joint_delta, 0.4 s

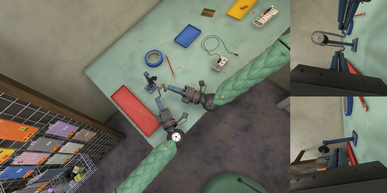R joints -55 126 29 130 -28 -60 37, 762 -268 92, 97 25 -3, -1 -9 -100, 5. L joints 77 23 -92 116 -13 -68 -4, 771 -175 93, 90 -43 -3, 1 9 -100, 5. Torso joints 491. Camera 500 -25 905, 38 -14 -91, -74 -65 -21

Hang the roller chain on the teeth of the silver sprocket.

R499500501499500501501541 L500498501499502494498561
